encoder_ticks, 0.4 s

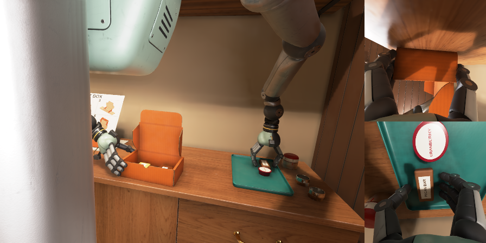R joints 80 44 -124 51 -51 19 24, 581 -507 23, 1 0 -100, 15 99 0, 60, tips 0 -40 145, 23 38 146, 0 38 146, -23 38 146. L joints 69 42 -120 89 -11 30 -49, 440 61 38, -13 -81 -57, 99 -16 0, 122, tips 0 75 145, 23 -65 147, 0 -65 147, -23 -65 147. Torso joints 832. Base. Camera -232 -190 354, 98 7 -21, 9 -99 6
2963,2550,632,2624,1467,2260,2321,60,0,-40,145,23,38,146,0,38,146,-23,38,146,2827,2530,687,3060,1918,2387,1486,122,0,75,145,23,-65,147,0,-65,147,-23,-65,147,832,0,0,2048

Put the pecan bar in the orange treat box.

2964,2550,633,2627,1465,2258,2322,53,0,-36,145,23,34,146,0,34,146,-23,34,146,2826,2529,688,3060,1919,2386,1485,107,0,54,151,23,-47,149,0,-49,149,-23,-55,149,832,0,0,2048
